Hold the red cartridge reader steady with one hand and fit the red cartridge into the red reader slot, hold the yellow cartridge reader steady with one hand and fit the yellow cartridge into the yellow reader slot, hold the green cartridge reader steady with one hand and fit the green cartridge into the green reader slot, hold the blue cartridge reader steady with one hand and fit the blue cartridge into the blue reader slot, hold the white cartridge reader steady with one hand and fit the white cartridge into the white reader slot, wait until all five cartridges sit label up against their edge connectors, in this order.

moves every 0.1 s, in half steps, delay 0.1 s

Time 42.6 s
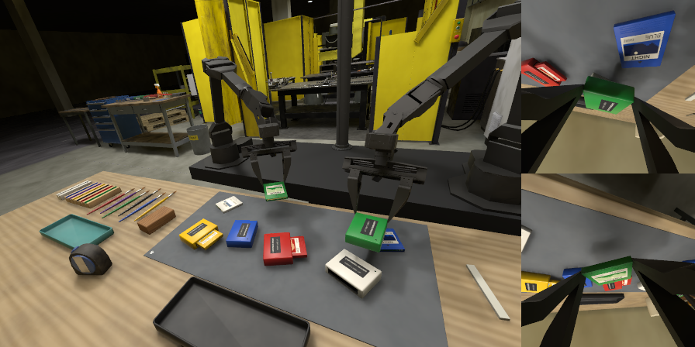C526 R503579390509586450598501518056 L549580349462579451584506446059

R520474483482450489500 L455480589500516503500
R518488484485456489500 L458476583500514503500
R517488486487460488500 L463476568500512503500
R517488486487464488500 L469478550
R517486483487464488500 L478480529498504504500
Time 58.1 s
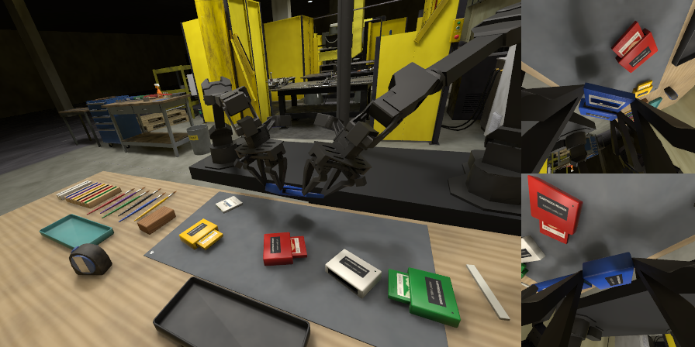C526 R503571376532595499438522575059 L522569359439576519428455448056

L481486511502506506500
L482486513
L484486509
L485486505
L485486505
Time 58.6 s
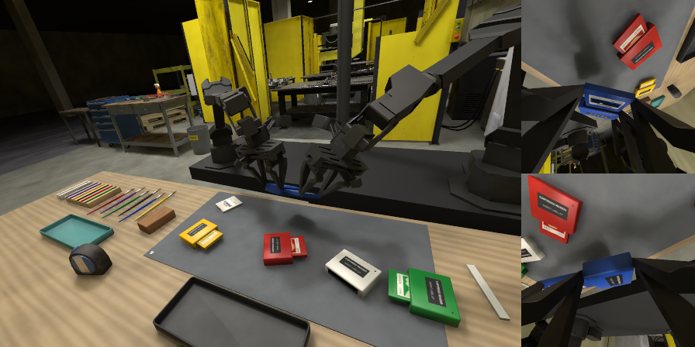C526 R503571376532595499438522575059 L520570361439576522426456449056

L485484507
L482482510
L480482514
R510478497 L477482525
R516478497493498495500 L473484536500502506500
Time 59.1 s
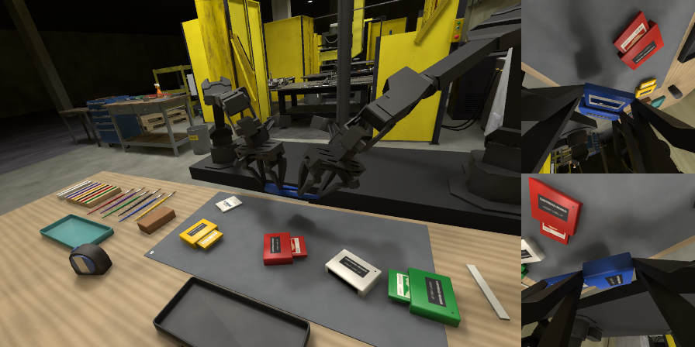C526 R502571376531595498438522575059 L520571361439576521427456448056

R520476496 L471484546502502506500
R524474498494500492500 L470482554
R530474498 L473482557505506506500
hold
hold
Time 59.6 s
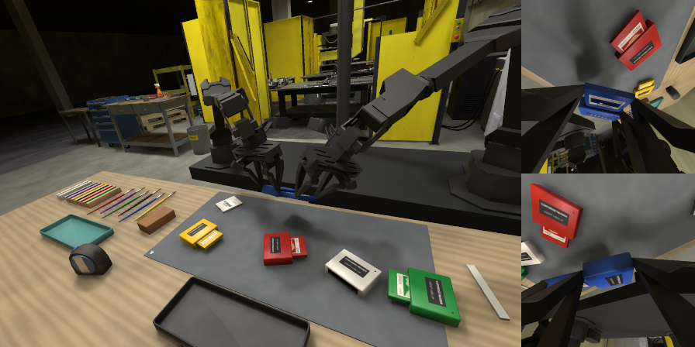C526 R501572375531595499437522575059 L518571361438576520428455448056

hold
R530472501495500494500 L494470536501506504500
R525474502 L511460517498504504500
R524474500 L523456499497504505500
R521474500495498497500 L528452484
L525452474
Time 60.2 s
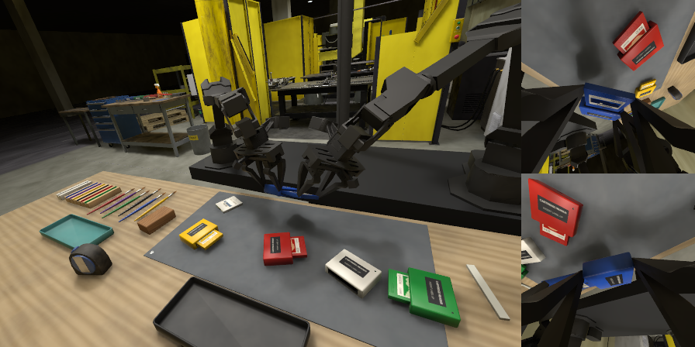C526 R503572376532595499437522575059 L521570361439577521426455449056

L521456472
hold
L505466496499500508500
L501466502
hold
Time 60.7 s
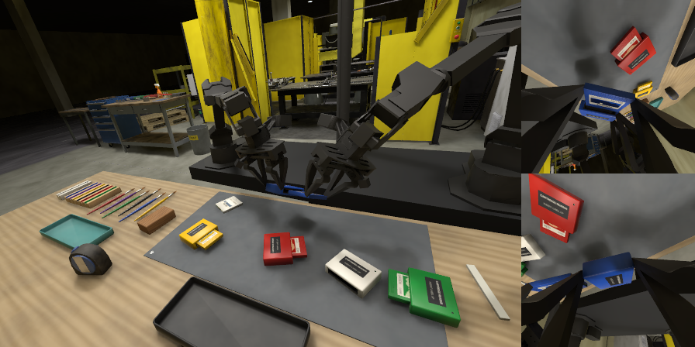C526 R503571376532595499437522574059 L523569358439576521426455449056

L500468500
L496472501
L493478504497498505500
L487482506
L481484508498500504500
L481486506
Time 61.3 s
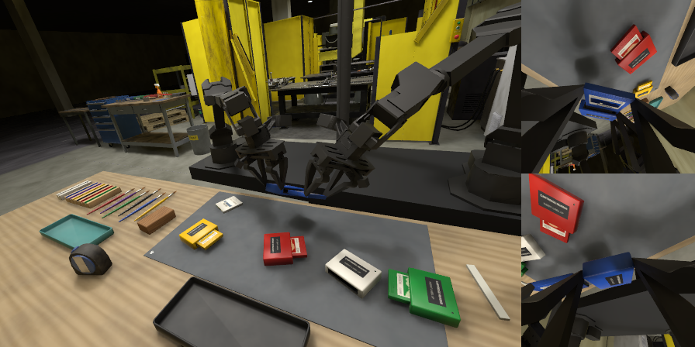C526 R503571376532595499437522574059 L523569359439576520427455449056

L483486501
hold
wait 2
L491476508501498507500
L492474515502496509500
L489480515
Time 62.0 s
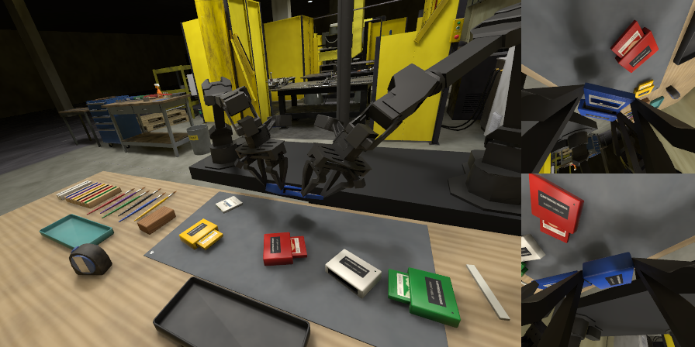C526 R503571376532595499437522574059 L521569360438576521427455448056

L489488512500498506500
L488488508
L488488508
L485490513500500503500
L483490520
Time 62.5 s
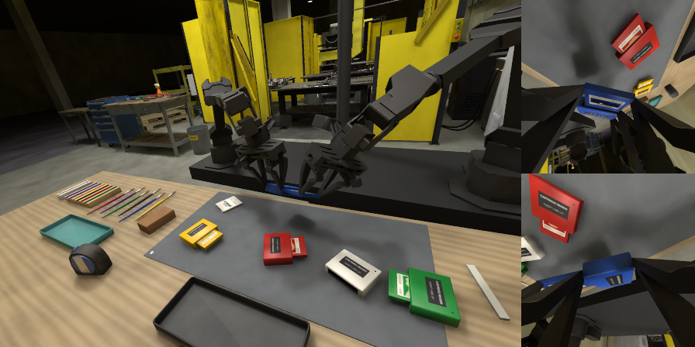C526 R503571376532595499437522575059 L520570361437575520428454447056

R506478495495500497500 L479488528
R510476497493500495500 L475486535501504504500
R516474497 L474488543
R521474497494502492500 L472488550504506505500
R526472499 L475486553
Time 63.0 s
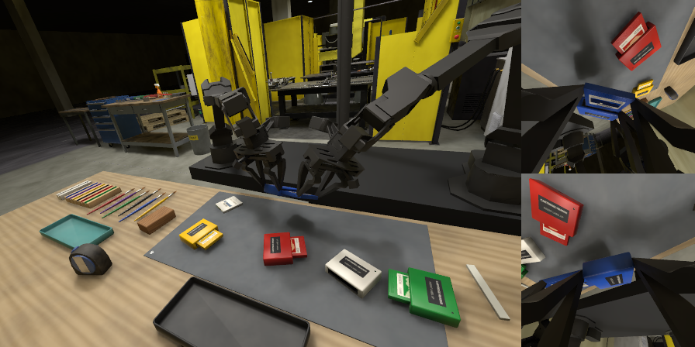C526 R502571375531595499438522575059 L519571361437576519429456445056

L477486554
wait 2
R525472502493498495500 L497474534497510505500
R520474502 L512464514494510505500
R520474502495498497500 L524460498494508505500
L531456481
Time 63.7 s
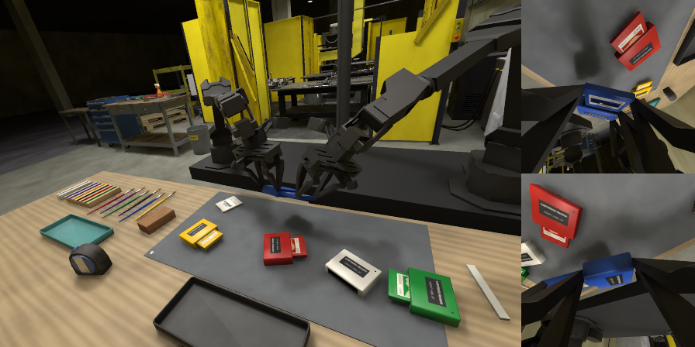C526 R502572375532595499438522575059 L520571361438576520428455447056

L526454472
L521458469
R502474496493500498500 L513462481
hold
hold
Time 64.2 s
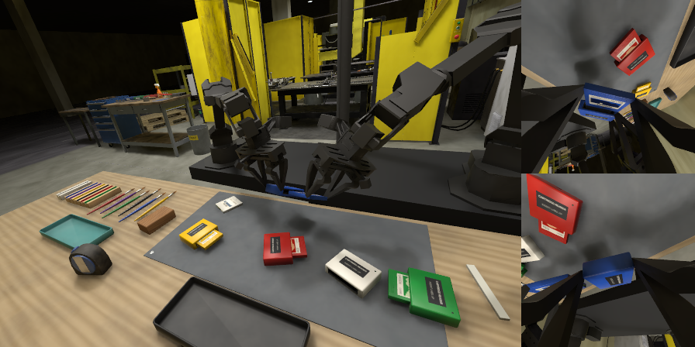C526 R503572376532595499438522575059 L524569357438576520427455448056

hold
L498468507
L495470510
L488476510
L482484510497500505500
L482486507
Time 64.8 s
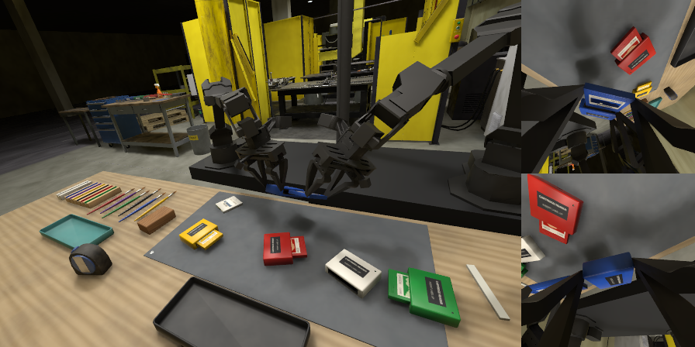C526 R503572376532595499438522575059 L523569358438576520427455448056

L484488503
L486486499498498504500
hold
hold
hold
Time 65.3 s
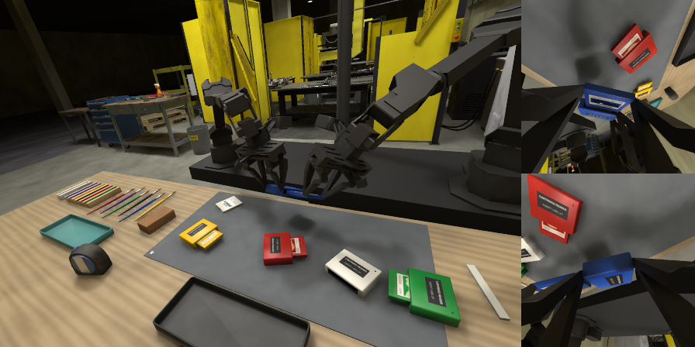C526 R503572376532595499438522575059 L522570359439577519427455448056

L491488505500500506500
L491494511502500506500
L490498513
L492502515504502505500
L491494511501500504500
L487488506
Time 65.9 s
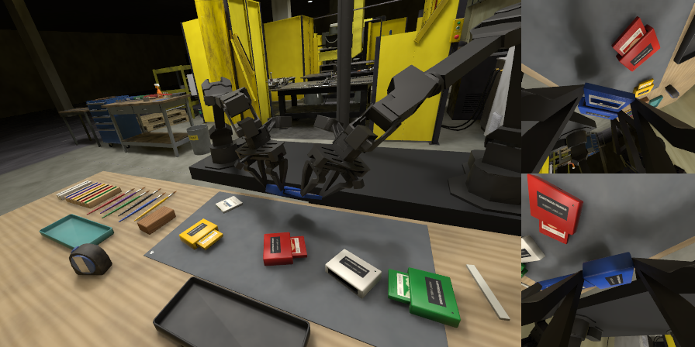C526 R503572376532595499438522575059 L521570360437575521428454448056

L487486506
L485486507498500504500
L482484510
R503474497 L479484513
R506472498 L475484524500500506500
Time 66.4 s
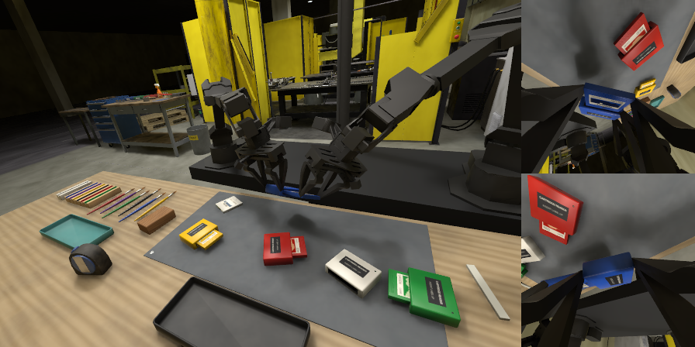C526 R503572376532595499438522575059 L520571362438576520428455448056

R512472498493500495500 L473482533502502506500
R513472497 L475482535
R515470495492500494500 L475482532502502506500
R512472495493500495500 L478480524
hold
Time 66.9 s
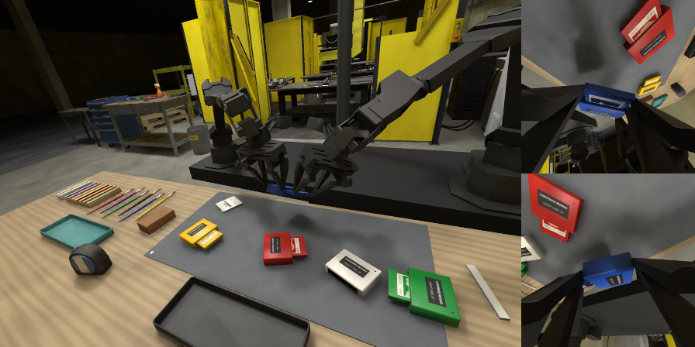C526 R504572376533594498438523575059 L518572367438575522427456448056

hold
R510472497
R514470498493500495500 L485476516
R539462503492498488500 L478468542506504508500
R569452507492496478500 L473460573512506511500
R597442515491494471500 L466454602519508513500
R622434520490492467500 L463450629522512513500
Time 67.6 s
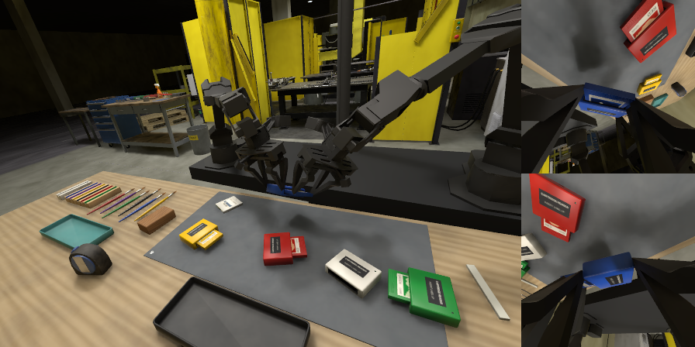C526 R504571375537593498438526574059 L517571366437574523428456446056

R629434524 L464452636520512512500
R624440525 L465456632
R593452523492494488500 L472464597509512508500
R553464516494496500500 L479470555500508506500
R515474511496498511500 L486478517493506504500
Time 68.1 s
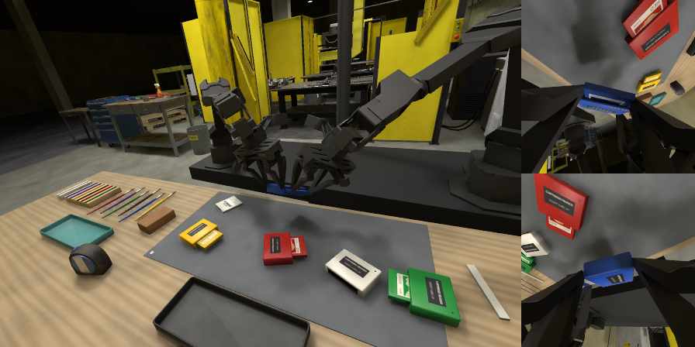C526 R504570374539592498440527575059 L517571367437574524429457444056

R487482506496500520500 L492484488486502502500
R493482504496498514500 L492484488487504503500
R501478502494496505500 L488480495490506506500
R503476497 L488476495494506508500
hold
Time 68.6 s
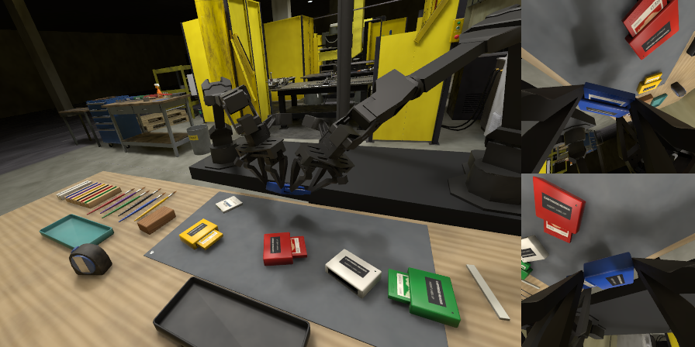C526 R503570375533595498439523576059 L516571368438575522428457445056

hold
hold
L492480497495504507510
hold
hold
R506480498495498497500
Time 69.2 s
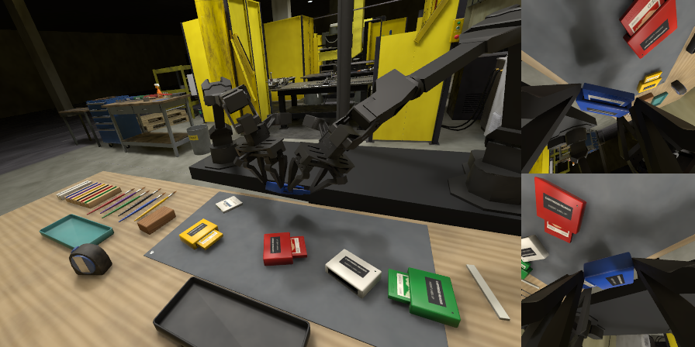C526 R503570375532595498438523575059 L516571368438575522427455448066

L495478494
L509464479500498506500
L524450461502492506500
L535444449504478502500
R504480499497504497500 L535442446503462500500
R497472500500524494500 L526456462503452495500
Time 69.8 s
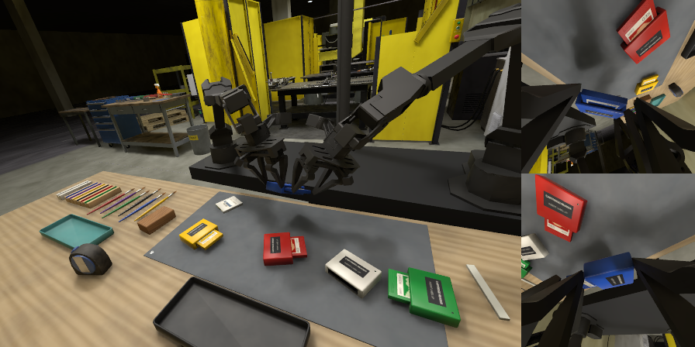C526 R504570375533594498438523575059 L520569362437575520431458442066

R490466501503548492500 L512466477502448496500
R483462501505568488500 L501464486502448496500
R477454498503576485500 L495462488502448499500
R477458498501578483500 L495470485503448495500
R480468498503578482500 L494478481505446493500
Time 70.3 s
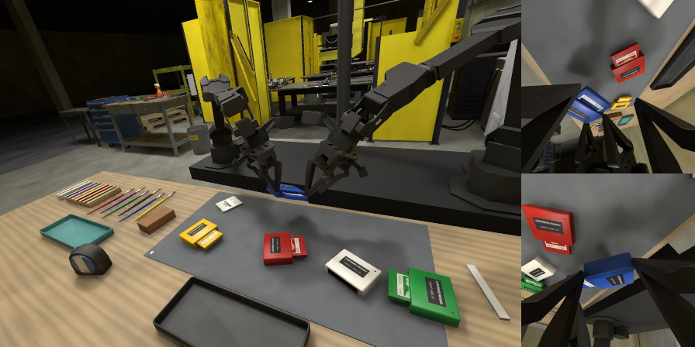C526 R501571376535593493472518594059 L523569358441581500456468416066

R482472497500578482500 L497482479506444492500
R483472496499578480500 L497488479509440492500
R483474496496578483500 L499490477510434494500
R482474497493578482500 L496488477512430495500
R482474497491578484500 L498488476512428498500
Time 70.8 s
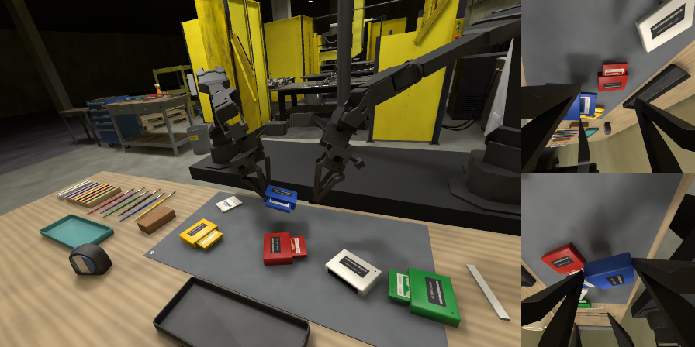C526 R497575376535591477535510593059 L524569353453586481502480402066

R483474499489578483500 L498488476512426498500
R487474500487576485500 L495488475511424501500
R488474502484572485500 L495490475511422504500
R488472502483568486500 L495492475508422506500
R486470502482564489500 L495494475505422509500
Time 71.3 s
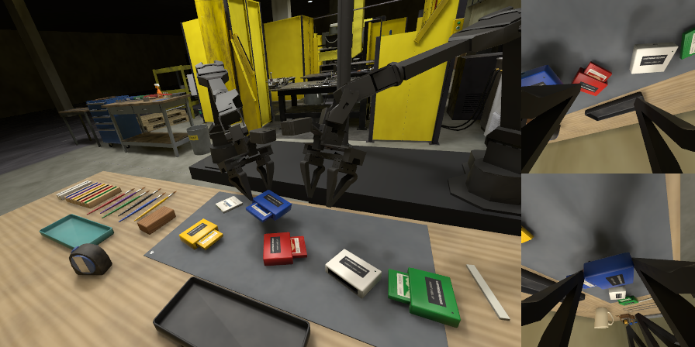C526 R494578376526587459578506563059 L524570349468590469551489415066

R484470500481558490500 L496494477503422510500
R486470499482552492500 L497494479501420510500
R487470498482548494500 L499494477496420511500
R487472498482546494500 L498496476493420511500
R487478500485544497500 L498498476491422511500
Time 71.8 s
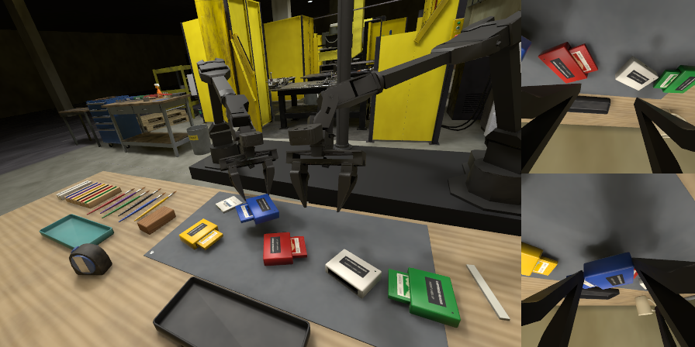C526 R490580377510584446597503523059 L525573345486589457591495458066

R486488502486544499500 L496500474489422509500
R487494503487544500500 L498500473488422508500
R487504503488544502500 L501500473487420506500
R488524502490534503500 L502498472485420505500
R490546498493524504500 L505498472486420502500
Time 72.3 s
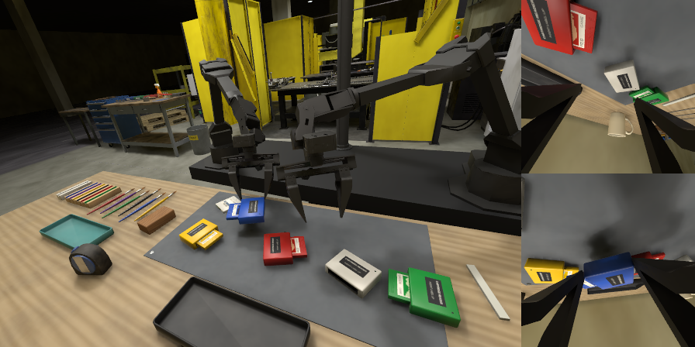C526 R487582378492580441599501487059 L526576340509586450599498516066

R495550497 L507508468486422499500
R499544496497504503500 L508522469487430498500
R503528495 L509534477492450497500
R505518496 L507534486495474497500
L503520495
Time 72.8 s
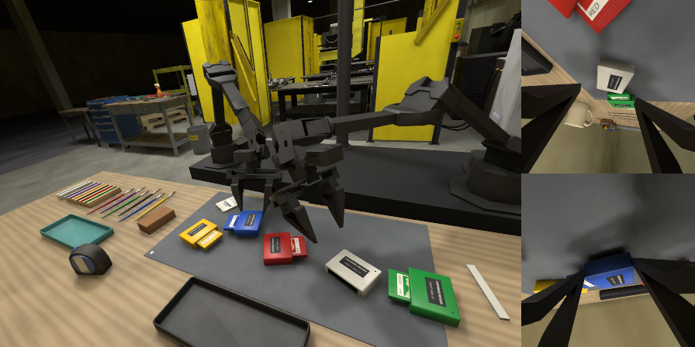C526 R485593378485579441598502478059 L528584335537581455580498561066

L499504498
R504496499499498498500 L497496500500500503500
R504496499
hold
hold
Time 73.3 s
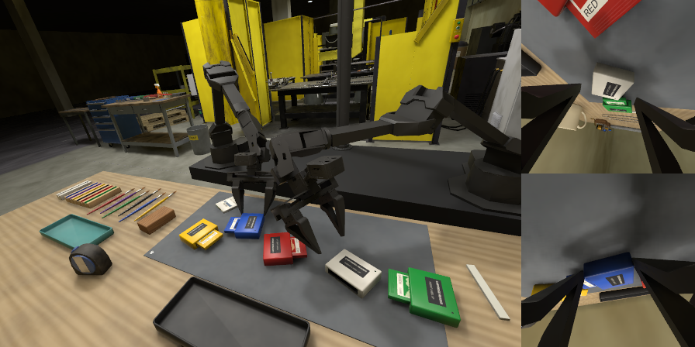C526 R485593378485579440598502478059 L528586335538581455579498561066

R504496499500498500510
hold
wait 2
R503484497 L499488498
R503456503496500498500 L499482496498500507500
R501424510492504497500 L499478493498500510500
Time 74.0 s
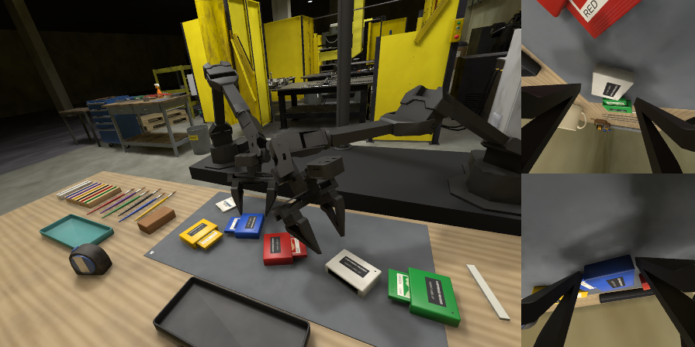C526 R485594378485580442598503479066 L528587335538581455579497561066

R496400527490518495500 L501482492
R489398546490534495500 L502482490
R479424568492552497500 L505498490498498507500
R469450581493564498500 L505514490498498504500
R462466588496570498500 L502512493
